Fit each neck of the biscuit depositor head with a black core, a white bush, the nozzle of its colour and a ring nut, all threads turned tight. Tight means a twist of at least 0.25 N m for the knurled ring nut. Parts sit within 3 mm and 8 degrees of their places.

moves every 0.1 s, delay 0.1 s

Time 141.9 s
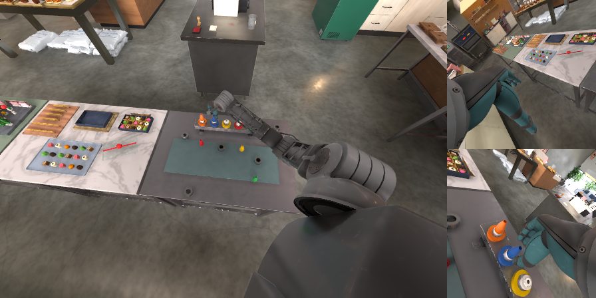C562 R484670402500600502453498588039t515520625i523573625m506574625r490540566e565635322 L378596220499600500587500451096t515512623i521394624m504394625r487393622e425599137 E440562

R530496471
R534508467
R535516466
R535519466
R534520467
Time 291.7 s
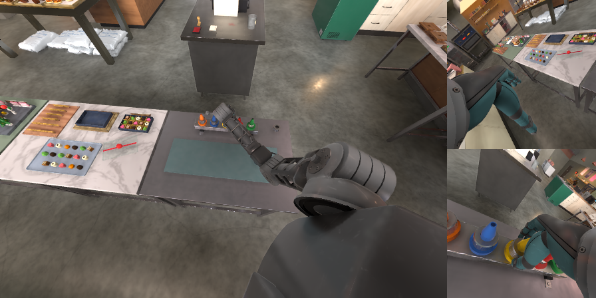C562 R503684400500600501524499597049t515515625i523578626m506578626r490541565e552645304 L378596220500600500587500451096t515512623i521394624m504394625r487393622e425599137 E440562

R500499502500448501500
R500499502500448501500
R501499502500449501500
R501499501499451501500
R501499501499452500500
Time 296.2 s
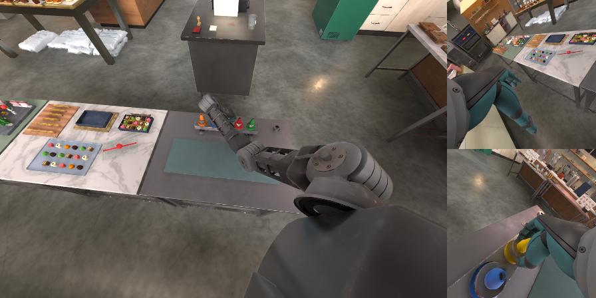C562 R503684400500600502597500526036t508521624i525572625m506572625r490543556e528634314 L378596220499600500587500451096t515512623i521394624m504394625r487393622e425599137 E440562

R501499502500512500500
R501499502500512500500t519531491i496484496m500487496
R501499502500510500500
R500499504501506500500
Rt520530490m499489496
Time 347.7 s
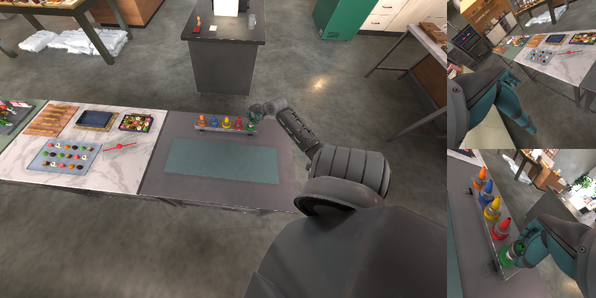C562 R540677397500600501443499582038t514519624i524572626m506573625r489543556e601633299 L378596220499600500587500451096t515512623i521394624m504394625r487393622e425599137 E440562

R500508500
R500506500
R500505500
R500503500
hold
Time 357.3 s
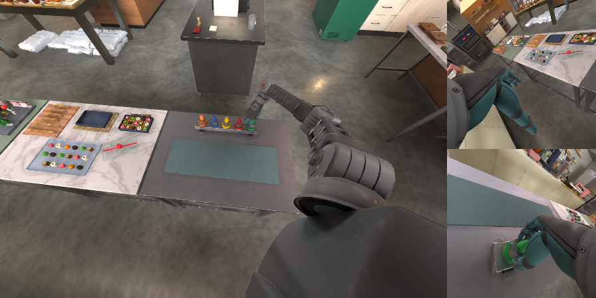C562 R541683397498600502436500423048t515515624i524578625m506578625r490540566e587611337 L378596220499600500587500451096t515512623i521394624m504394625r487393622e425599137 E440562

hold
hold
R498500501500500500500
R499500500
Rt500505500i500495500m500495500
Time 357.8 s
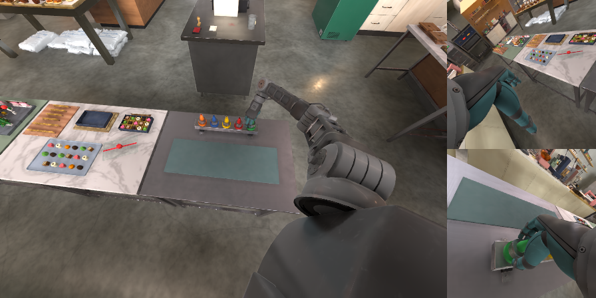C562 R541682397499600502441501419048t515515624i524578625m506578625r490540566e584610339 L378596220499600500587500451096t515512623i521394624m504394625r487393622e426599137 E440562

hold
R499500500t500505500
R499500500500501500500t500499500i499500500m501500500
R500500500500503500500t501508499i499496500m500497499
R500500500500505500500t501519496i499491499m500492498r500500497
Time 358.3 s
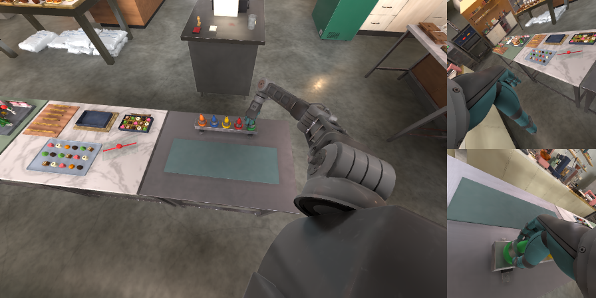C562 R541683397500600502440501420042t515518624i524575625m506574625r490540566e584610339 L378596220499600500587500451096t515512623i521394624m504394625r487393622e426599137 E440562

R500500500500512500500t502528493i499487497m499487496
R499501500500530500500r500500497
R499501500500545500500t503528492i498486497m500487496r500500497
R500501500500550501500
R500501500500550501500t504528492r500500497
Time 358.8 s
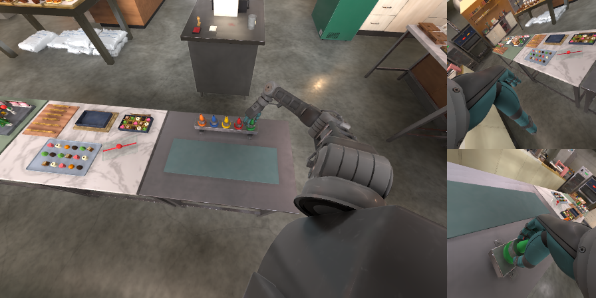C562 R541683397500600501409501459037t514520624i524573625m506572625r490540561e594612332 L378596220500600500587500451096t515512623i521394624m504394625r487393622e425599137 E440562

R500500500501551500500r500501497
R499500500501550500500
R499500500501545501500
R499500501500542501500r500501498
R499500501500541501500e505513476
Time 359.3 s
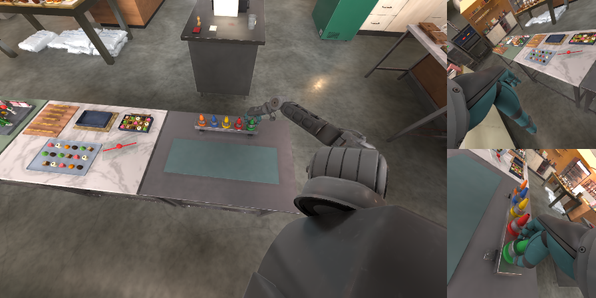C562 R541683397500600502411500545037t514520624i524573625m506572625r490541558e610616314 L378596220500600500587500451096t515512623i521394624m504394625r487393622e425599137 E440562

R499500501501540501500
R499500501500542500500r500501499
R499501501500546500500e469541472
R499501501500549500500
R499501501500551500500
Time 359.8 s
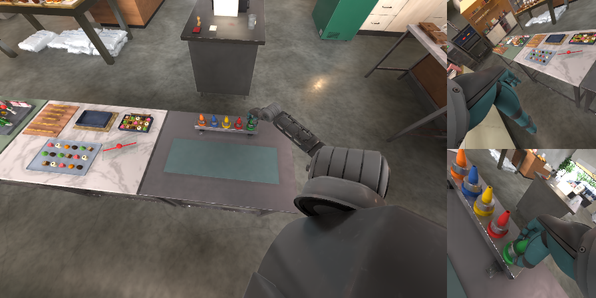C562 R541683397499600501470498595037t515520624i524573625m506572625r490543556e605629300 L378596220499600500587500451096t515512623i521394624m504394625r488393622e425599137 E440562

R499501502500551500500
R499501501500551499500
R499500501500551499500e444517509
R499500501500551499500
R500501501500551499500
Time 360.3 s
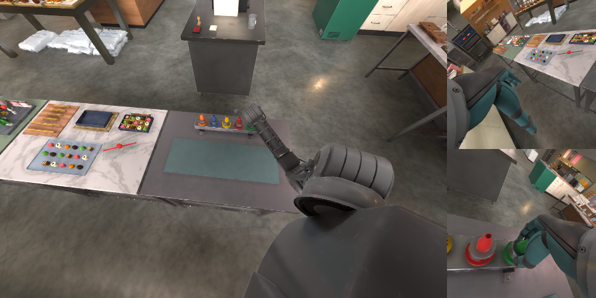C562 R541683397499600502560499580037t514520624i524572625m506572625r490543556e577645296 L378596220499600500587500451096t515512623i521394624m504394625r487393622e426599138 E440562

R500501502499551499500
R500500501499543499500
R499500501499523499500
Rt507529492i499488497
R500500501499501500500
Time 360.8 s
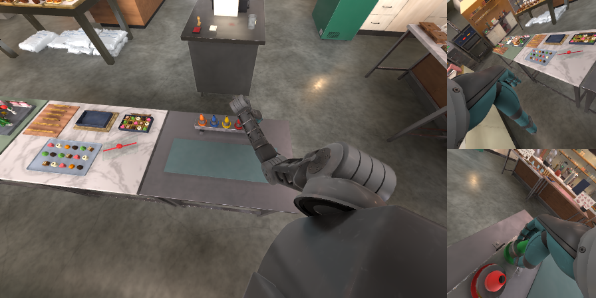C562 R542683397499600502597500525037t512520624i524572625m506572625r490543556e554645304 L378596220499600500587500451096t515512623i521394624m504394625r487393622e426599137 E440562

hold
Rt504518496i499493498m500493498
Rt500503500i499499500m500499500
R500500501500497500500t500498500i500502500m500502500
R499500501500492500500t500497500i500504500m500504500e511501498
R499501500499481499500t501496500i500506500m500506500r500499502
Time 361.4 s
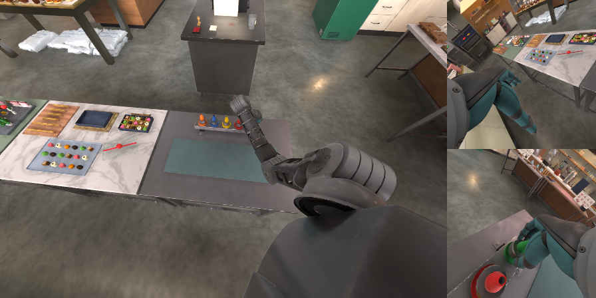C562 R542682397499600503597500526041t512517624i524573625m506572625r490543556e554645304 L378596220499600500587500451096t515512623i521394624m504394625r487393622e425599137 E440562

R500501500499463499500t502497500i500504500m500506500r500499505
R500501499499450500500t502499500m500503500r500497506
R500500499499445500500r500498506e559495481
R499499500499444500500t501501500m500499500r500499505
R499500501500444500500
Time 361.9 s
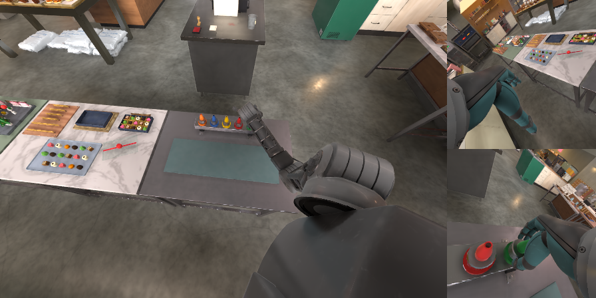C562 R541683397500600502558499582049t514514624i524578625m506579625r490540562e575645297 L378596220500600500587500451096t515512623i521394624m504394625r487393622e425599137 E440562

R500500500500444501500r500500502e561473502
R500500500500445501500
R500499501500447501500r500500501
R500499501499452501500
R500500500499456500500
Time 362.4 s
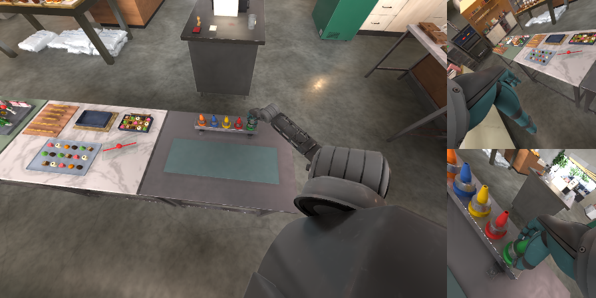C562 R540683397500600502460498592048t515515624i524578625m506578625r490540565e605629300 L378596220500600500587500451096t515512623i521394624m504394625r487393622e425599137 E440562

R500500500499458500500
R501500501499459500500e502477527
R500499501500459501500
R499500500500457501500
R499500500499454500500
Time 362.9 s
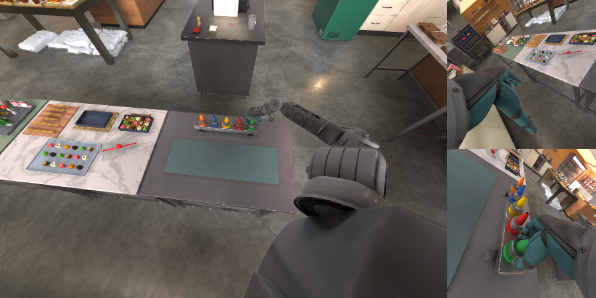C562 R541683396500600502407500536048t515515624i524578625m506578625r490540566e611614315 L378596220499600500587500451096t515512623i521394624m504394625r487393622e425599137 E440562

R499500501499450500500
R499500501500446500500
R500500500500446500500
R500499500500448500500
R501499500500456499500
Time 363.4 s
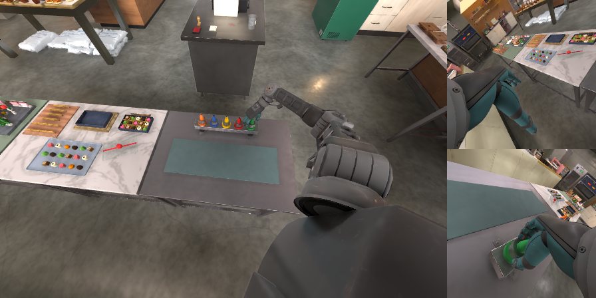C562 R541683397499600502415500447048t515515624i524578625m506578625r490540566e594611334 L378596220499600500587500451096t515512623i521394624m504394625r488393622e425599137 E440562

R501499500500475499500
R501500500
hold
hold
hold
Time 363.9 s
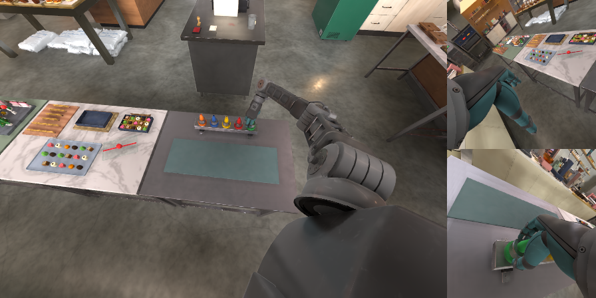C562 R541683397500600502444501417048t515515624i524578625m506578625r490540566e583609340 L378596220499600500587500451096t515512623i521394624m504394625r487393622e425599137 E440562

Rt500503500i500498500m500498500
R499501499t500505500i500495500m500495500
R499501499500501500500t500505500
R500500500500502500500t500504500i500495500m500495500
R500500500500504500500t501500500i499500500m501500500
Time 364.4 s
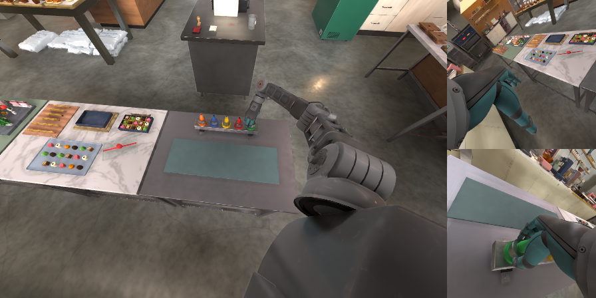C562 R541683397500600502443501418042t515518624i524574625m506574625r490540566e583609340 L378596220499600500587500451096t515512623i521394624m504394625r487393622e425599137 E440562

R500500500500509500500t501510499i499496500m500496499r500500499
R500500500500525500500t502520496i498491498m500491497r500500497
R500501500500541500500t503528493i499486497m499487496
R501501499500549501500m499489497r500500497
R500500499500551501500t504528493i499485497m499488497r500500497
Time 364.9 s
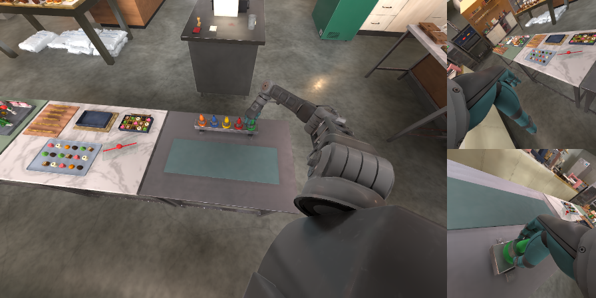C562 R541683397500600502418501443038t514520624i524573625m506572624r490540564e592610335 L378596220499600500587500451096t515512623i521394624m504394625r487393622e425599137 E440562

R500500500500552500500e537504464
R500500500501551501500i498486497r500500497
R500500500501546501500t506528492r500500497
R499500500501542501500e514512470
R499500500500540501500r500501498
